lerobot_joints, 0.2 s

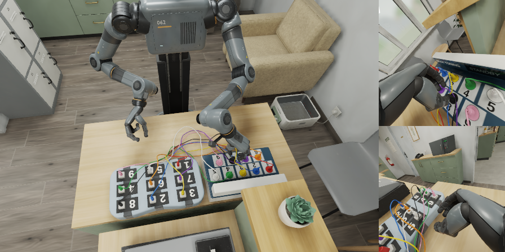R joints -11 40 -35 131 -25 -78 142, 481 -221 145, 69 32 -65, 30 -94 -15, 24, tips 17 27 124, 25 67 124, 6 67 125, -13 40 67. L joints 42 23 -42 84 8 -107 98, 637 172 142, 0 1 -100, -51 -86 -1, 23, tips 17 -27 123, 25 -67 125, 6 -67 125, -13 -40 67. Torso joints 768. Base. Camera 967 -110 945, -53 12 -84, 18 98 3
{"right_j1.pos": -11.3, "right_j2.pos": 39.7, "right_j3.pos": -35.3, "right_j4.pos": 131.3, "right_j5.pos": -24.9, "right_j6.pos": -77.8, "right_j7.pos": 142.2, "right_grip.pos": 25, "right_thumb_x.pos": 16.9, "right_thumb_y.pos": 26.7, "right_thumb_z.pos": 124.1, "right_index_x.pos": 25.3, "right_index_y.pos": 66.7, "right_index_z.pos": 124.4, "right_middle_x.pos": 5.6, "right_middle_y.pos": 66.8, "right_middle_z.pos": 124.8, "right_ring_x.pos": -13.1, "right_ring_y.pos": 40.3, "right_ring_z.pos": 66.6, "left_j1.pos": 42.0, "left_j2.pos": 23.0, "left_j3.pos": -42.4, "left_j4.pos": 83.8, "left_j5.pos": 7.7, "left_j6.pos": -107.4, "left_j7.pos": 98.1, "left_grip.pos": 24, "left_thumb_x.pos": 16.6, "left_thumb_y.pos": -27.4, "left_thumb_z.pos": 123.4, "left_index_x.pos": 25.3, "left_index_y.pos": -66.8, "left_index_z.pos": 124.9, "left_middle_x.pos": 5.6, "left_middle_y.pos": -66.8, "left_middle_z.pos": 124.7, "left_ring_x.pos": -13.1, "left_ring_y.pos": -40.0, "left_ring_z.pos": 66.8, "t1.pos": 768.3, "forward.pos": 0.0, "left.pos": 0.0, "turn_left.pos": 0.0}

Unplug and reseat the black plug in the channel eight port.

{"right_j1.pos": -11.2, "right_j2.pos": 39.6, "right_j3.pos": -35.4, "right_j4.pos": 131.3, "right_j5.pos": -25.0, "right_j6.pos": -77.9, "right_j7.pos": 142.2, "right_grip.pos": 24, "right_thumb_x.pos": 17.0, "right_thumb_y.pos": 26.8, "right_thumb_z.pos": 124.1, "right_index_x.pos": 25.4, "right_index_y.pos": 66.7, "right_index_z.pos": 124.4, "right_middle_x.pos": 5.6, "right_middle_y.pos": 67.4, "right_middle_z.pos": 124.8, "right_ring_x.pos": -13.3, "right_ring_y.pos": 40.3, "right_ring_z.pos": 66.7, "left_j1.pos": 40.2, "left_j2.pos": 22.5, "left_j3.pos": -43.4, "left_j4.pos": 82.1, "left_j5.pos": 6.7, "left_j6.pos": -104.8, "left_j7.pos": 99.1, "left_grip.pos": 24, "left_thumb_x.pos": 16.6, "left_thumb_y.pos": -27.5, "left_thumb_z.pos": 123.2, "left_index_x.pos": 25.4, "left_index_y.pos": -66.7, "left_index_z.pos": 124.9, "left_middle_x.pos": 5.6, "left_middle_y.pos": -67.5, "left_middle_z.pos": 125.0, "left_ring_x.pos": -13.2, "left_ring_y.pos": -40.0, "left_ring_z.pos": 66.1, "t1.pos": 768.4, "forward.pos": 0.0, "left.pos": 0.0, "turn_left.pos": 0.0}
